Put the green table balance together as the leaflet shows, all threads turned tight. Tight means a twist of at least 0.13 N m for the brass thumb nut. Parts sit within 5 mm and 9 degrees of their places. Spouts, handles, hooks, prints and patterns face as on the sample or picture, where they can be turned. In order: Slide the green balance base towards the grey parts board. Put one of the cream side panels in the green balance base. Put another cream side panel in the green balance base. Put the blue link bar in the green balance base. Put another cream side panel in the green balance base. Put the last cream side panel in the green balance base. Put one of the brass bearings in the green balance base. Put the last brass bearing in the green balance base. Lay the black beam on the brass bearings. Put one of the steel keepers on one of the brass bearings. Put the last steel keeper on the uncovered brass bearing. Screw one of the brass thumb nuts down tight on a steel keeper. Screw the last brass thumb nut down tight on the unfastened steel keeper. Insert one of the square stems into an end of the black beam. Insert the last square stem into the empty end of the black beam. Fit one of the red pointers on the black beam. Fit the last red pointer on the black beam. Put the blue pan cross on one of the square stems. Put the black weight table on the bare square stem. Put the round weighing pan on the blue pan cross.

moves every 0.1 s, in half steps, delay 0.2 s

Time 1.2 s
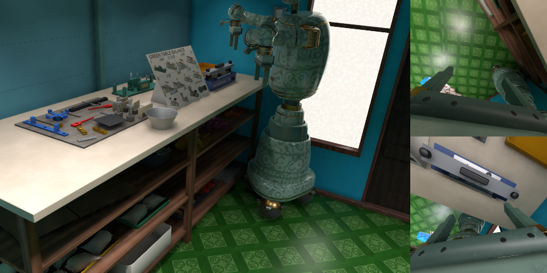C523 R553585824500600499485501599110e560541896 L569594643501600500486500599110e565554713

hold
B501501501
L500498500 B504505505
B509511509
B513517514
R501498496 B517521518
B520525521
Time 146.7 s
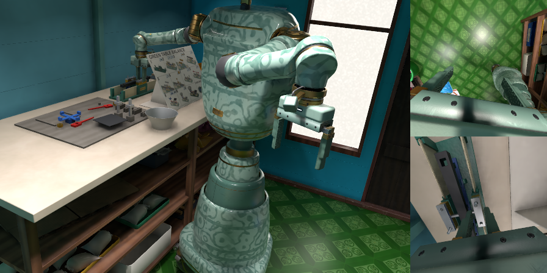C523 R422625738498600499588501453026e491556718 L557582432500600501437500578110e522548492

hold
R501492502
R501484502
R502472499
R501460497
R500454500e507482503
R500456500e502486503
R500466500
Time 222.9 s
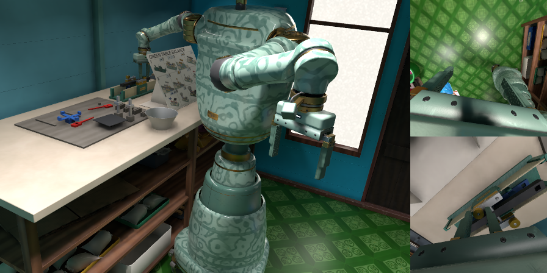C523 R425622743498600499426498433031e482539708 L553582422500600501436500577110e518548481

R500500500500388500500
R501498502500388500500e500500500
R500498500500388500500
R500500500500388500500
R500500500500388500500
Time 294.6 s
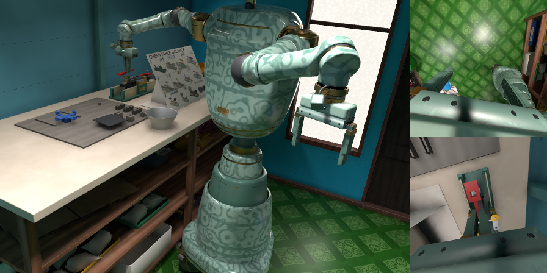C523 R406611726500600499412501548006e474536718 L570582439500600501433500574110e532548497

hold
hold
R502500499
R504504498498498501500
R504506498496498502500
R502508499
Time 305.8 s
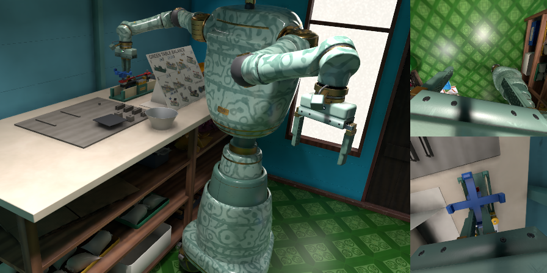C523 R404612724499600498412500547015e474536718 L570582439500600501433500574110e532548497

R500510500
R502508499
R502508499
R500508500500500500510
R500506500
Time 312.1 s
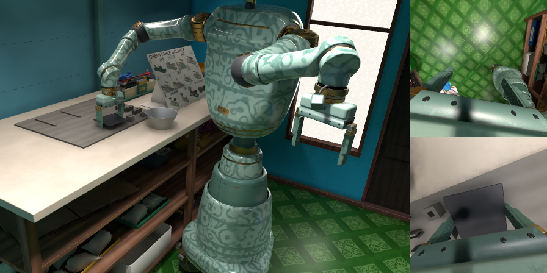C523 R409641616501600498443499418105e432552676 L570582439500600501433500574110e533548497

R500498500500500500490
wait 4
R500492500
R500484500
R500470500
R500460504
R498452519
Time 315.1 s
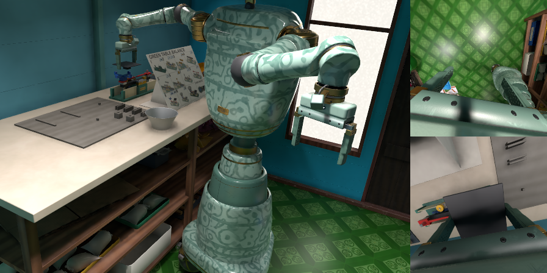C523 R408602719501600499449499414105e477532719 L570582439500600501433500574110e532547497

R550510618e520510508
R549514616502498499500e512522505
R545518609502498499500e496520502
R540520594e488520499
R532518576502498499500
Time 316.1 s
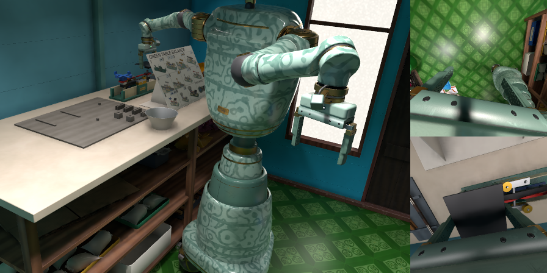C523 R427611765501600500452500412105e481538721 L570582439500600501433500574110e533548497

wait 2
R498498501499498503500
R495502503
R495504503
R494506501498500501500
R497506504
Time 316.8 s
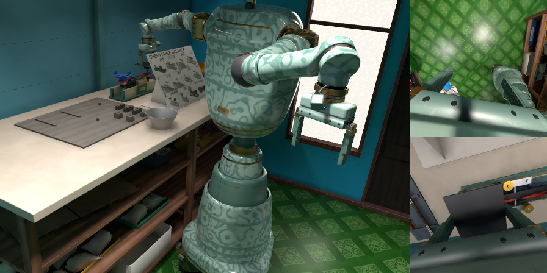C523 R426612765500600500452499412105e481539721 L570582439500600501433500574110e532548497

R501506502
R500508500
R502508499
R500508500501500502500
R500508500
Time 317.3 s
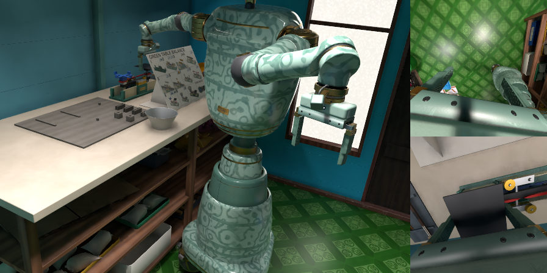C523 R426615766499600499452499412105e478541720 L570582439500600501433500574110e532548497

R500508500
R500508500
R500508500
R500506500500500500510
R500502500
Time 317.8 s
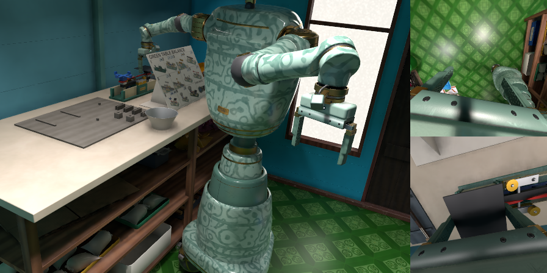C523 R425618766499600499452499412105e478543720 L570582439500600501433500574110e533548497

hold
hold
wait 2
R502498499504500498500
R503496501505500497500
R504494503511500494500
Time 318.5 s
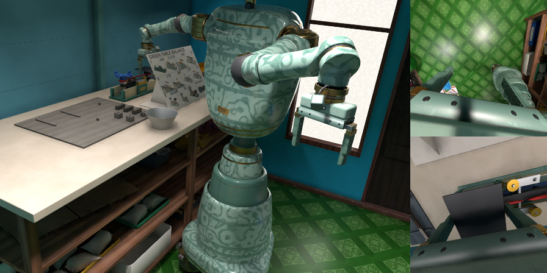C523 R425619766499600499452499412110e478544720 L570582439500600501433500574110e532548497

R504490503516500492500
R503488501520500490500
R501486502520500492500
R499486498516500492500
R497486495512500494500
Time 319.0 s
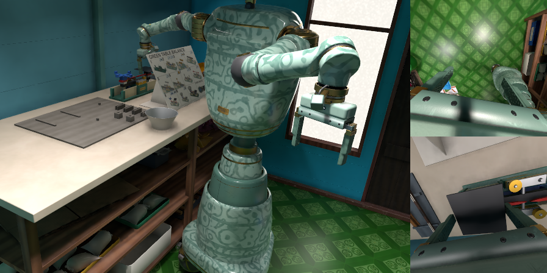C523 R426617766504599510453511413110e479539720 L570582439500600501433500574110e532548497

R495486491505500497500
R497484490498500501500
R497480490493500504500
R497474490491498505500
R496470479491496505500e516490505
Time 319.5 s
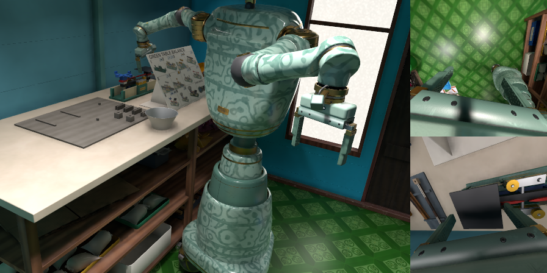C523 R425614765509598519453521414110e480535720 L570582439500600501433500574110e532548497

R498466465489492506500e526484507
R498462440487488505500e539478507
R499460415487482505500
R497460394485476506500
R497460382482472505460
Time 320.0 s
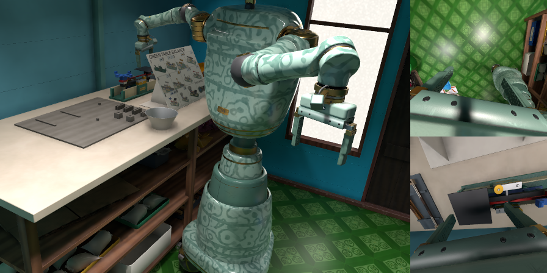C523 R424605756503599510457511410110e486531722 L570582439500600501433500574110e532548497

R498462375481472503460e532484501
R497464373481472503460e523492501
R498466370479472504460e516496501
R498470370479470502469e504500500
R498476370479470499500e491506500
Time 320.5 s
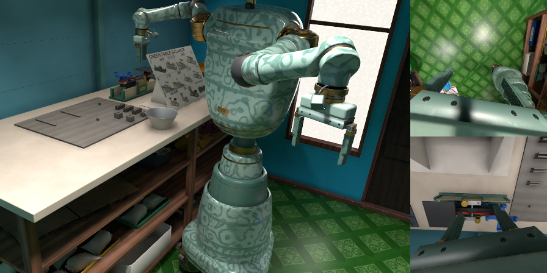C523 R424595730499600499477498403067e495525722 L570582439500600500433500574110e532548497

R499480368479470499500
R501482367478470498500
R503482368478470498500
R510480371478470496500e462520497
R521480376479470495500e468524499
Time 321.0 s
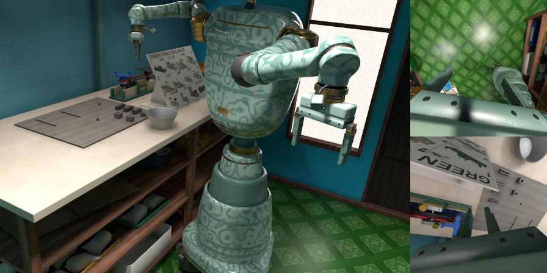C523 R424588696500598482504482402027e493525722 L570582439500600500433500574110e532548497

R542480386479470495500e479520499
R562482394479470495500e488516499
R576492407481472494500e498518501
R581510417483474493500e501520502
R574538430485476492500e496520502
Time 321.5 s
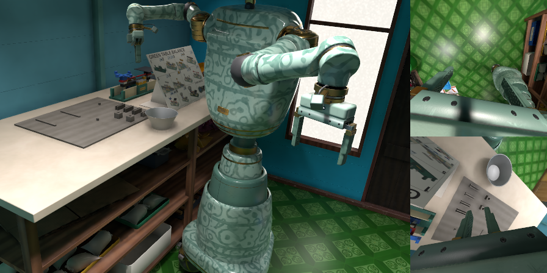C523 R433583662512593466531464412027e486530722 L570582439500600501433500574110e532548497

R563558443487480493500e488520499
R545572461490486494500
R529578474494492497500
R516574487
R507568496500498500500
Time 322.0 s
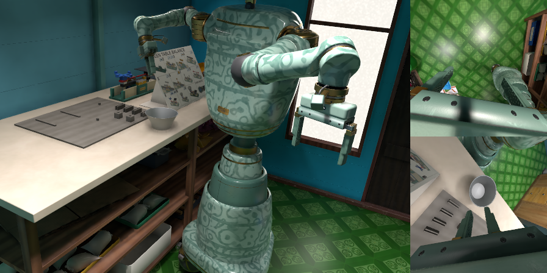C523 R449591647523589460544454423027e484534722 L570582439500600501433500574110e532548497

R503566501e479510495
R501564502e482516496
R501558502
R501548502
R501534502
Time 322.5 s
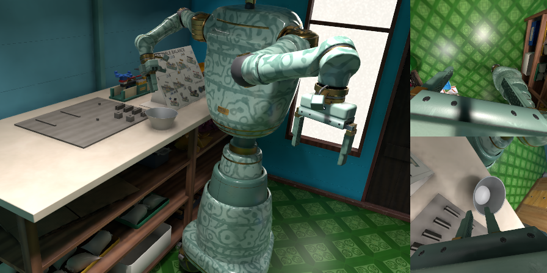C523 R452612644526587459546451425027e478537720 L570582439500600501433500574110e532548497

R501520502
R501510502
hold
hold
hold
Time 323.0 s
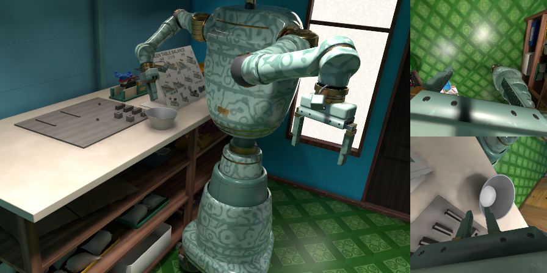C523 R452620644525587459546451425027e475538719 L570582439500600501433500574110e532548497

R501504497
R503510492
R503518485497500499500
R504526482496500500500
R506530481
R507530483
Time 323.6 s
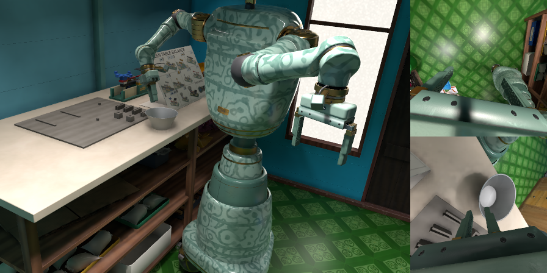C523 R452623642526587458545451426027e473539718 L570582439500600501433500574110e532548497

R508530485
R509528486
R508520489e476496488
R505512493e478490489
hold
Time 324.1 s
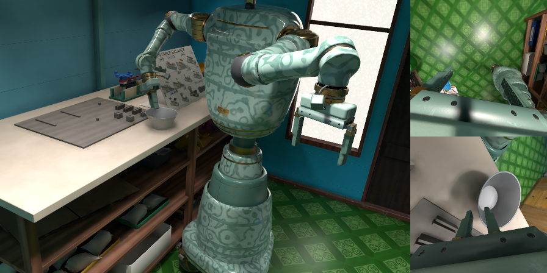C523 R454631638526587457545450426027e465541714 L570582439500600501433500574110e532548497

hold
hold
R500500500500500500473
hold
hold
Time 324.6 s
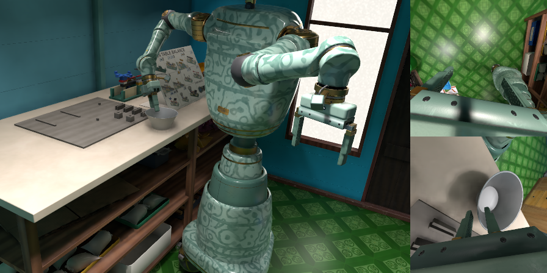C523 R454632637525587457545450426027e462540713 L570582439500600501433500574110e532548497

hold
hold
hold
R500492500
R500482500
R500464500
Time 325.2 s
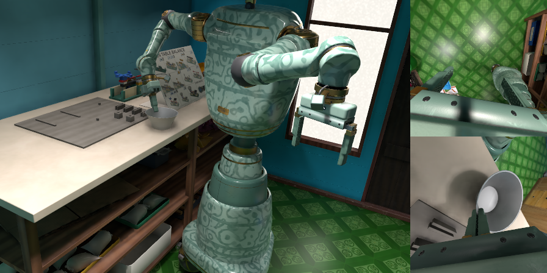C523 R454632637526587457545450426002e462540713 L570582439500600501433500574110e532548497

R501448502
R493430504498502501500
R481420507498506501500
R464412517499512498500e549492520
R448408525499516498500e545496517
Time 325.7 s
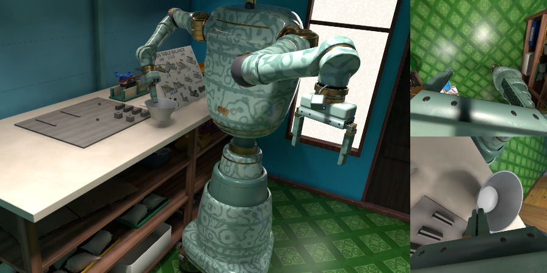C523 R453619638524587457545451426002e469537716 L570582439500600501433500574110e532548497

R432404533499520498500e536494513
R423402538500522500500e522492507
R420404541500524500500e513492504
R422408545500526500500e508490503
R431416558498526501500e513490502
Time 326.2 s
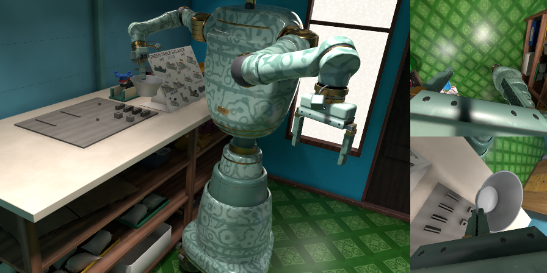C523 R438595646518587454533451419002e479534720 L570582439500600501433500574110e532548497

R441422573498528501500e521488505
R455430591500530500500e531484507
R464436604500530500500e538480507
R472440611500530500500e537478506
R476442614500532500500e533474503
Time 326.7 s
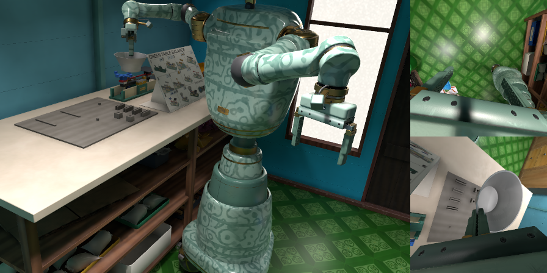C523 R422575665506587451512451414002e484531721 L570582439500600501433500574110e532547497

R478454613500532500500e525476501
R478470613500530500500e515482499
R476498614502530499500e509492500
R476526614502530499500e503504501
R478550613502530499500
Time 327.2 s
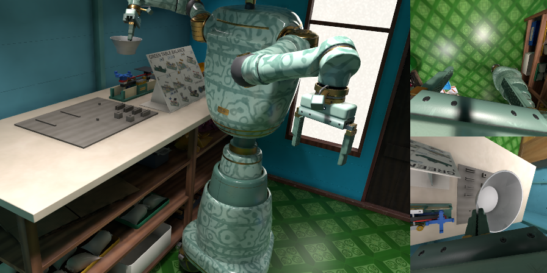C523 R417563691494587451491450414002e491525722 L570582439500600501433500574110e532548497

R478566610502530499500
R478572606503528501500
R482572600503526501500
R486570577503520501500
R488570556502514499500
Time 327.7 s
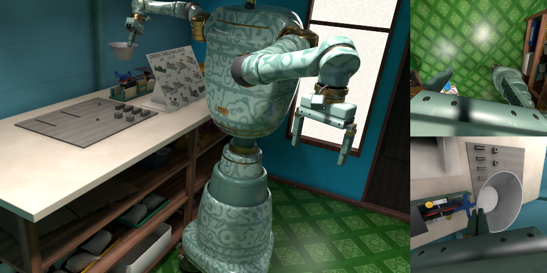C523 R410576719482587454468451419002e489529722 L570582439500600501433500574110e532548497

R494564532502508499500e483538498
R498552514
R500538504
R501522502
R500510500
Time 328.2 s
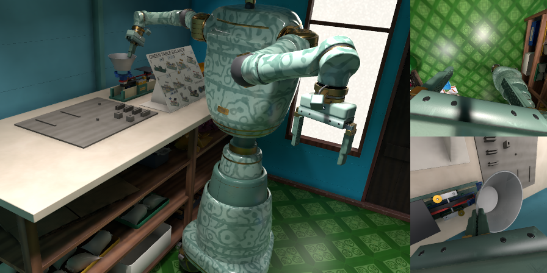C523 R408593732477587457459451423002e484537722 L570582439500600501433500574110e532547497

hold
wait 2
R503500501498500501500
R505502502494500501500
R505504502
R503508501
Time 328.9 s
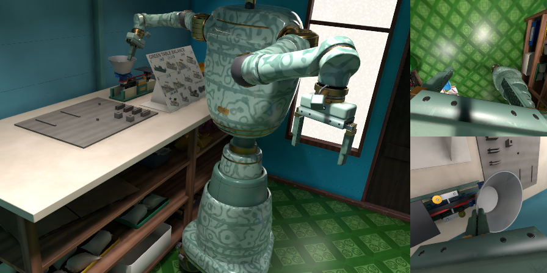C523 R408596732477587457459451423002e483539721 L570582439500600501433500574110e532548497

R500508500
R500510500
R500510500
R502510499
R502510499
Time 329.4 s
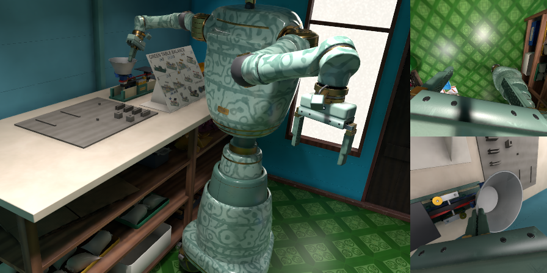C523 R408598732477586455459450424002e483540721 L570582439500600501433500574110e532548497

R502510499498500501520
R500508500500500500500
hold
hold
hold
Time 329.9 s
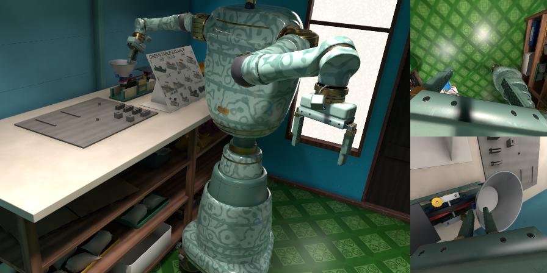C523 R408601732477586455459449424022e483541721 L570582439500600501433500574110e532548497

hold
R503492505
R505486509
R506476512
R507470514
R508470516
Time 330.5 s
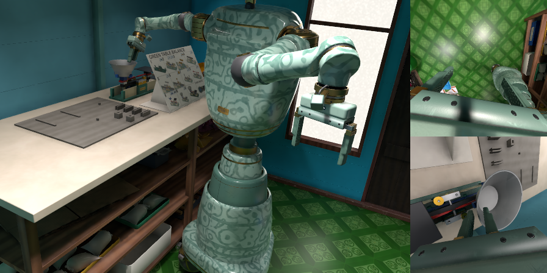C523 R409599733477586455459450424022e483541721 L570582439500600501433500574110e532548497

R508474512
R504480507
R503484505504500498500
R504476507512500494500
R508462512520500490500
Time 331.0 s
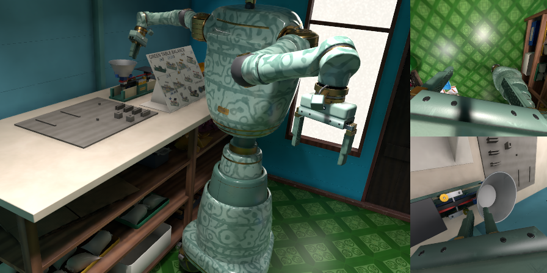C523 R410593736477586455459450424022e483537721 L570582439500600501433500574110e532548497

R509452513523500488500
R508450516525500487540
R506458512520500490540
R504474507512500494530e498482496
R502486504507500496500e497496499
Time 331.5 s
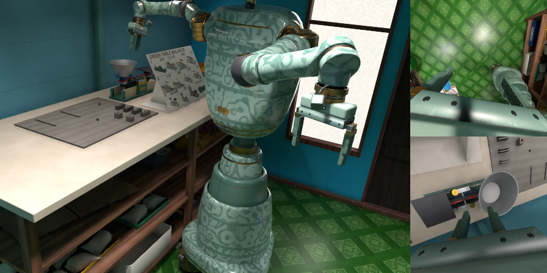C523 R412582740486595473455469416055e483527721 L570582439500600501433500574110e532548497

hold
hold
hold
hold
hold
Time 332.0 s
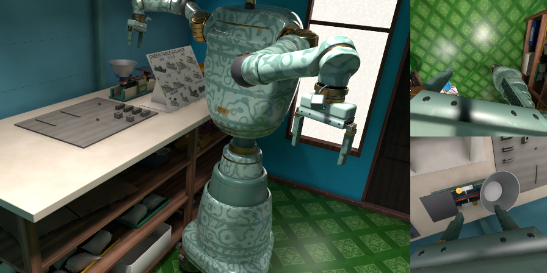C523 R412580740488597477454474415070e483525720 L570582439500600501433500574110e532548497

R500500500
hold
hold
hold
hold
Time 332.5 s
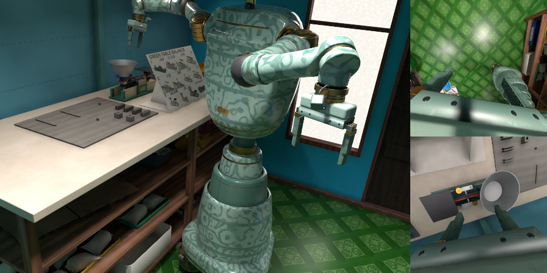C523 R412580740488597477454474415070e483525720 L570582439500600501433500574110e532548497

done
